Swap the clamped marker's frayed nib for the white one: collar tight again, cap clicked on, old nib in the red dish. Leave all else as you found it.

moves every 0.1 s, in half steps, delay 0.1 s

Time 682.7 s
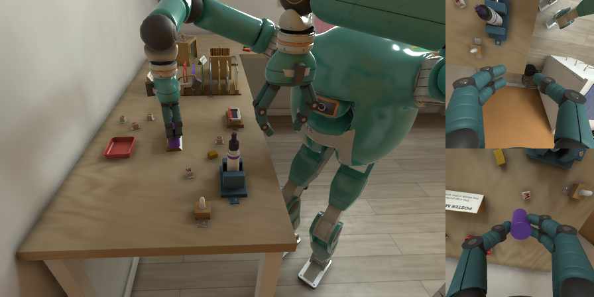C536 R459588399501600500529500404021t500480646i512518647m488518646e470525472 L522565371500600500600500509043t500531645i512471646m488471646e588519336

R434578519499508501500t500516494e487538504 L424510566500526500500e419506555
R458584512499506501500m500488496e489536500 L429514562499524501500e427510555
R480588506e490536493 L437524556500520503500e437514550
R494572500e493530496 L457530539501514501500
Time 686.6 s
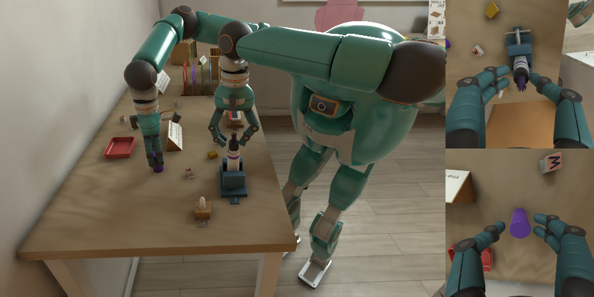C536 R449606401500600500526499403047t500467646i512531647m488531647e467534473 L503589389500600500599500488034t500526645i512475646m488475646e566531348

R499456499501502501500e507478501
R499476499e504488499
R500494500500500500500
hold
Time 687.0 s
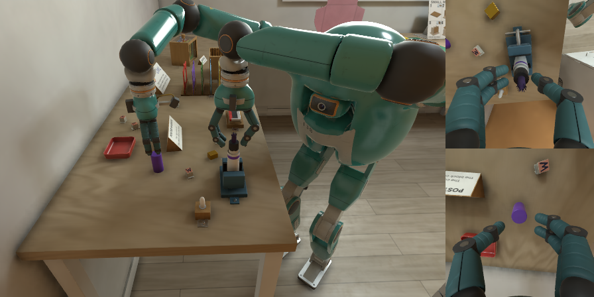C536 R449598401500600500525500403048t500467646i512532647m488532647e468530473 L503589389500600500599500488036t500527646i512474647m488474647e566531348

hold
hold
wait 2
L503500500
hold
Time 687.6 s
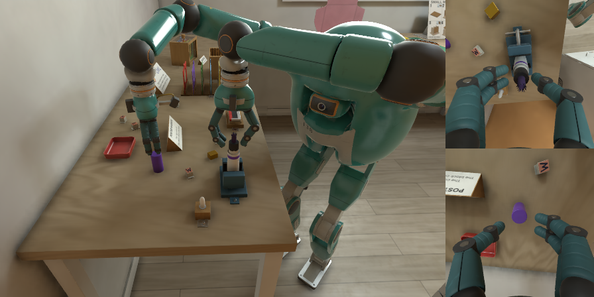C536 R449598401500600500525500403048t500467646i512532647m488532647e468531473 L503589389500600500599500488036t500527646i512474647m488474647e566531348

hold
hold
L500506500
L501512499
hold
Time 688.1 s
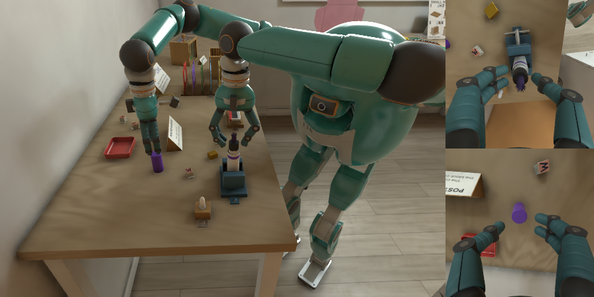C536 R449598401500600500525500403048t500467646i512532647m488532647e468531473 L503589389500600500599500488036t500527646i512474647m488474647e567532348

hold
hold
Lt500495500i500505500m500505500
hold
Lt500495500i500505500m500505500
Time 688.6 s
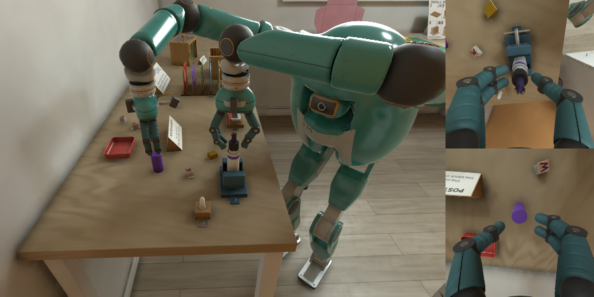C536 R449598401500600500525500403048t500467646i512532647m488532647e468531473 L504590389500600500599500488032t500525646i512476647m488476647e567532348

Lt500495500i500505500m500505500
Lt500495500i500505500m500505500
Lt500495500i500505500m500505500
Lt500499500i500505500m500505500
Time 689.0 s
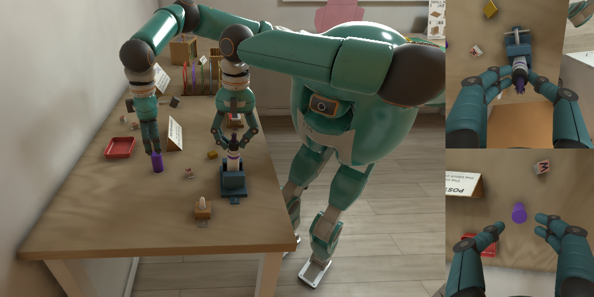C536 R449598401500600500525500403048t500467646i512532647m488532647e468531473 L504590389500600500599500488021t500520646i512482647m488482647e567532347

Li500505500m500505500
Lt500501499i500505500m500501500
Li500505500
Li500503500
Lt500485495i500510496m500512496
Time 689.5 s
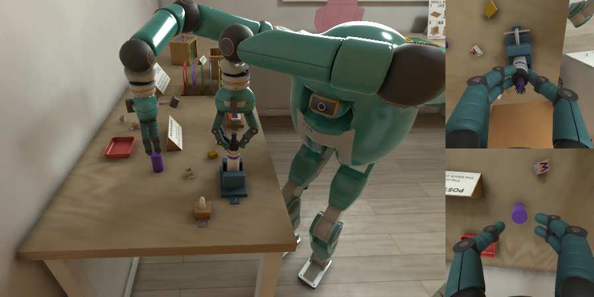C536 R449598401500600500525500403048t500467646i512532647m488532647e468531473 L503590389500600500599500488018t500521645i512487647m488484647e567532348

Lt500474488i500517491m500520491
Lt500476490m500519492
L500500500500488500500t500474488i500519491m500521491
L499500499500468500500m500521491
L499498499500440500500t500474487m500521490
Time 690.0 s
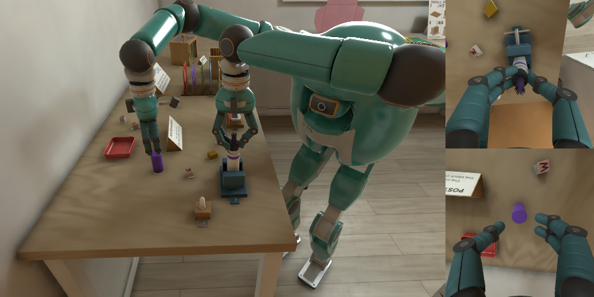C536 R449598401500600500525500403048t500467646i512532647m488532647e468531473 L504590389500600500600500494013t500518645i512489646m488486646e567532348

L500498500501410501500i500519491m500522490e506480503
L500500500501392501500t500472485i500521489m500523489
L500500500500388500500t500471485m500524489
L500498500500388500500i500522489m500525488
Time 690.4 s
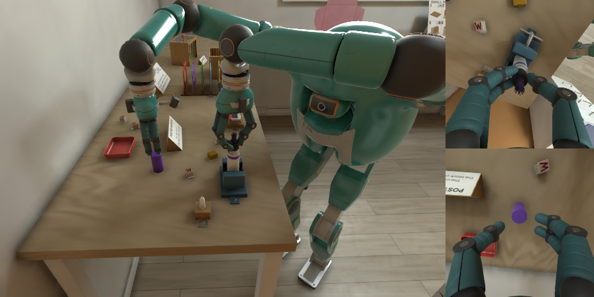C536 R449598401500600500525500403048t500467646i512532647m488532647e468531473 L503590389500600500581500559013t500517645i512489646m488486646e567528349

L501498501500386500500t500469483i500523488m500526487e503478508
L501500501500386500500m500527487
L503500503500388500500t500467481i500526486m500529485
L503498503501388501500e503474511
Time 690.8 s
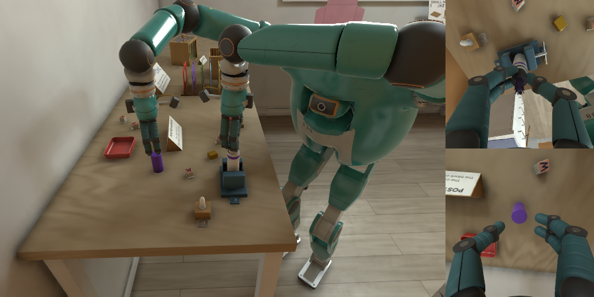C536 R449598401500600500525500403048t500467646i512532647m488532647e468531473 L503590388500600499509501600013t500517644i512489646m488486646e568524350

L503498503503388500500
L503500506503388500500
L503500506500388500500
L503500508500388500500e503474517
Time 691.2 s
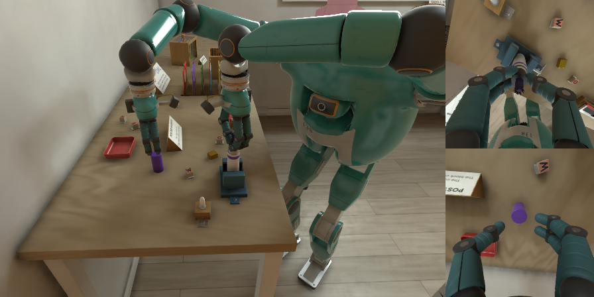C536 R449598401500600500525500403048t500467646i512532647m488532647e468531473 L503590388500600500431500573012t500517644i512489646m488486646e569519352

L503500508503388500500e503472517
L503500508503386500500
L502500510500388500500
L500500511500388500500
